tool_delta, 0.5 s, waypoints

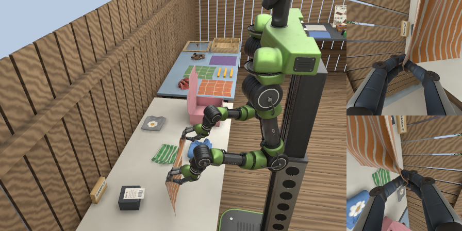R -4 973 1204, -84 50 21, -48 -87 12, 0, tips 0 -4 145, 12 1 147, -12 3 146. L -82 974 895, -84 50 22, 49 87 -12, 0, tips 0 6 145, 12 -2 147, -12 -2 147. Base. Camera 1299, -4 56 82, 100 7 0

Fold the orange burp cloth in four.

R500500500500500500500t500525484i500479487m500481489 L500500500500500500500t500475485i500519489m500521489 B500499500
